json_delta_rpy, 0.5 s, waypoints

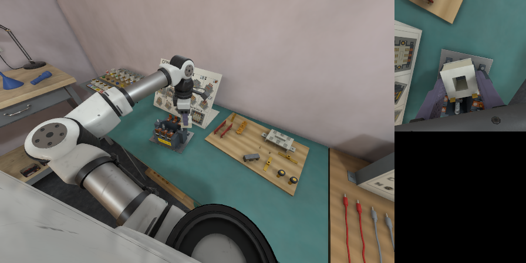R 652 227 154, 0 0 -100, -94 -33 0, 48. Base. Head 20 47. Camera 245 27 552, 64 23 -73, 34 -94 0

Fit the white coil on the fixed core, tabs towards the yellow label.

{"arm": {"position": {"x": -9.5, "y": 70.9, "z": 0.0}, "rotation": {"roll": -0.1, "pitch": -0.4, "yaw": 44.6}, "grip": 0.35}, "base": {"forward": 0.0, "left": 0.1, "turn_left": 0.0}}
